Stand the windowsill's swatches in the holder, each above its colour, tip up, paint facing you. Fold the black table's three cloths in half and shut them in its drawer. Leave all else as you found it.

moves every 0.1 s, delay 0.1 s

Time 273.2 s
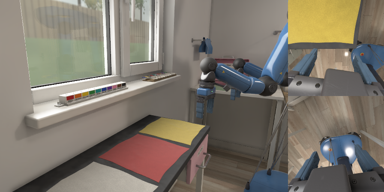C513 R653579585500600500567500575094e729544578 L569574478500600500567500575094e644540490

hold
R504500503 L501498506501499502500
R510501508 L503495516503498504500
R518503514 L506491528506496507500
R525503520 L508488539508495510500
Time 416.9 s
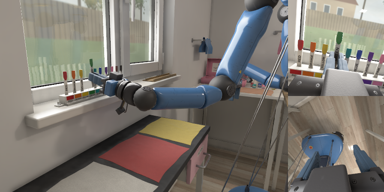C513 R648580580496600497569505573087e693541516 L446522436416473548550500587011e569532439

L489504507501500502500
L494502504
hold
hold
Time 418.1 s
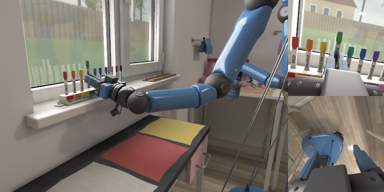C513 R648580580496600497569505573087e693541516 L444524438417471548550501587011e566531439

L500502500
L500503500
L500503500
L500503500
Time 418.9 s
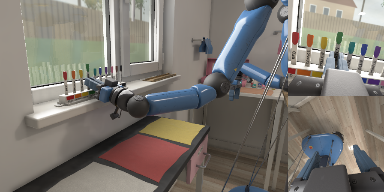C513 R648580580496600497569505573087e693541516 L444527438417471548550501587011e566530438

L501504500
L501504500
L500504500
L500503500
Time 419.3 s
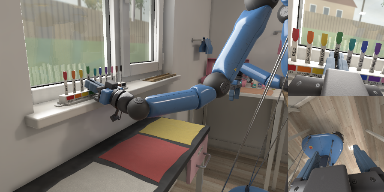C513 R648580580496600497569505573087e693541516 L444529438417471548550501587011e565530438

L500502500
hold
L500500500
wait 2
L500500500500500500512
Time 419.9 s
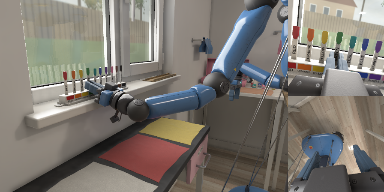C513 R648580580496600497569505573087e693541516 L444530438417471548550501587011e565530438

hold
hold
hold
hold
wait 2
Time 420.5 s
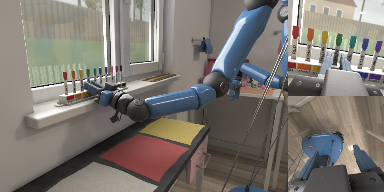C513 R648580580496600497569505573087e693541516 L444530438417471548550501587023e565530438

hold
hold
L506497496500500499500
L513495493500500498500
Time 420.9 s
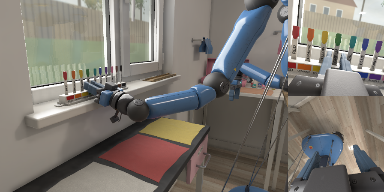C513 R648580580496600497569505573087e693541516 L444529438417471548550501587023e566531438

L519493490499500498500
L523491488499500497500
L525491489498500497500
R499500500500498500500 L526493494497501497500
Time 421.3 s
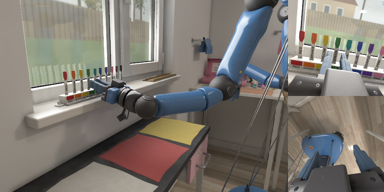C513 R648579580496600497569505573087e693541516 L453526433416475548550500587023e575535439

R496499499501495500500 L523498503494503499500
R493499499502491500496 L520502511490506501500
R491499499502488500500 L520505518487507501500
R491498499502487500494 L522507523485508501507
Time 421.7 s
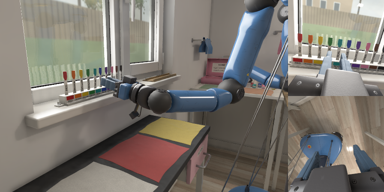C513 R646579579496600499561503579087e693541517 L463526436419483556555510583023e582537441

R491498498502487500500 L524508525484509501500
R490499499502487500500 L524508525484509501500
R490499499502487500500 L524508525485509501500
R490498499502486500496 L524509525485509501500
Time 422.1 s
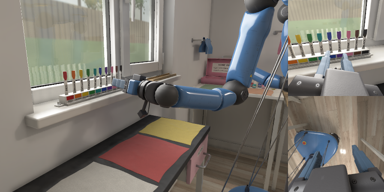C513 R641579579497600501544501590081e693541519 L473530446427497568564529571030e587539444

R490498499502486500500 L523509525484509501500
R490499498502487500500 L523509525485508501500
R491499498502487500500 L524508524485508501500
R491498498502487500496 L524509524484509501500
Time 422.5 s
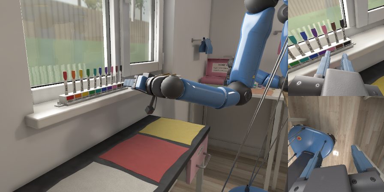C513 R637578578496600504524497597077e693541521 L484534458436513575572545554030e593540448

R490498499502487500500 L524509524484509501500
R490498499502486500500 L524509523485509501500
R490498498502486500500 L524509523485509501500
R490499498502487500497 L523509523485509501500
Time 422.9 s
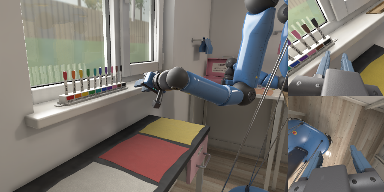C513 R633577577496600506503494600073e692541522 L494538468446531578576556531030e599541451

R490499499502487500500 L523511524485508501500
R491498499502487500500 L523512526484508501500
R492498499502488501500 L522516530484508500500
R492499498502489501497 L521519533485508500500
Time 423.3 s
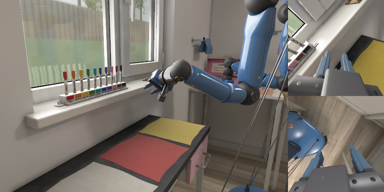C513 R628577577494599508483491598070e691541523 L504543479454549574578562507030e605542454

R492499498502490500500 L521520535485508500500
R492499499502489500500 L521521535484508500500
R492499499502489500500 L521521534484508500500
R492499499501490500497 L520521534484508500500
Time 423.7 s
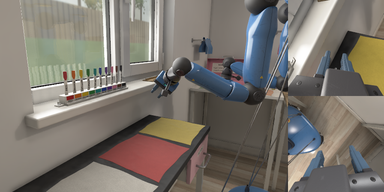C513 R625576576492599510466488593067e690541524 L514553495463566565578561482030e611542454

R491498499501489500500 L520521534484508500500
R491498499502489500500 L520521533485508500500
R492499498502490500500 L520521533485508500500
R493499498502490500497 L520520533485507500500
